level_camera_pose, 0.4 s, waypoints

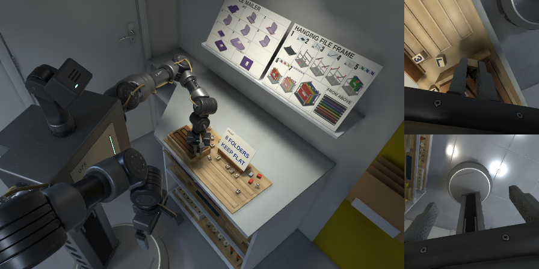R -111 789 372, 0 100 0, -33 0 -94, 110. L 15 1120 917, -1 100 -6, -100 -1 8, 15. Camera 1223, 2 73 68, 100 -3 0
R472697343500600500467500406110 L504780479499600494400499508015

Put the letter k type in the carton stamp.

L497777487486598486431500572010
